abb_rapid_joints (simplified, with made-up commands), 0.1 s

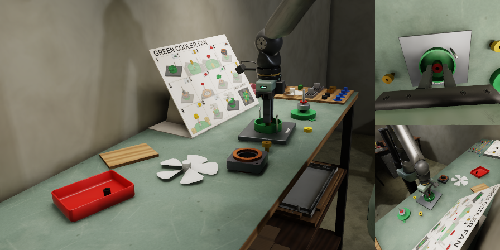R joints 30 24 12 117 -8 39 -19, 461 -149 52, 0 0 -100, 12 -99 0, 21. Torso joints 508. Base. Camera 79 846 404, 53 -78 -33, -84 -54 -7
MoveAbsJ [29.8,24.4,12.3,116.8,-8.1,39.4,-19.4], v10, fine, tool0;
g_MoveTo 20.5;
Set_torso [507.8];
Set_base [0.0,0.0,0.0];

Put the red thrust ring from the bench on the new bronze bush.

MoveAbsJ [29.8,24.5,12.3,116.9,-8.2,39.2,-19.3], v20, fine, tool0;
g_MoveTo 33.5;
Set_base [0.0,-0.2,0.0];
